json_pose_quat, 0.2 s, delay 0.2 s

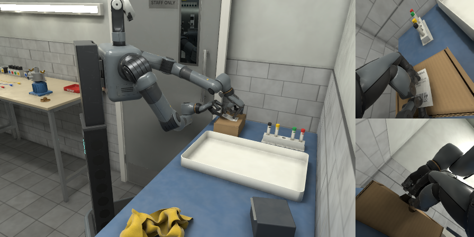R 602 -126 95, 61 -65 -46, 33 -33 89, 8, tips 17 33 123, 25 58 124, 6 58 123, -14 43 57. L 647 -174 84, -1 15 -99, -83 55 9, 0, tips 23 -42 81, 23 -44 122, 6 -44 75, -13 -40 67. Base. Camera -208 -1314 639, 37 85 -38, 92 -39 2
{"right": {"position": [0.602, -0.126, 0.095], "rotation": [0.483, 0.793, 0.321, 0.186], "gripper": 0.008, "thumb": [0.017, 0.033, 0.123], "index": [0.025, 0.058, 0.124], "middle": [0.006, 0.058, 0.123], "ring": [-0.014, 0.043, 0.057]}, "left": {"position": [0.647, -0.174, 0.084], "rotation": [0.031, -0.470, 0.879, 0.069], "gripper": 0.000, "thumb": [0.023, -0.042, 0.081], "index": [0.023, -0.044, 0.122], "middle": [0.006, -0.044, 0.075], "ring": [-0.013, -0.040, 0.067]}, "base": [0.000, 0.000, 0.000]}

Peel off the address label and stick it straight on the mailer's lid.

{"right": {"position": [0.605, -0.128, 0.095], "rotation": [0.483, 0.793, 0.323, 0.187], "gripper": 0.005, "thumb": [0.016, 0.037, 0.121], "index": [0.024, 0.058, 0.124], "ring": [-0.013, 0.043, 0.057]}, "left": {"position": [0.647, -0.173, 0.076], "rotation": [0.031, -0.471, 0.879, 0.072], "thumb": [0.024, -0.044, 0.081], "index": [0.024, -0.052, 0.126]}}
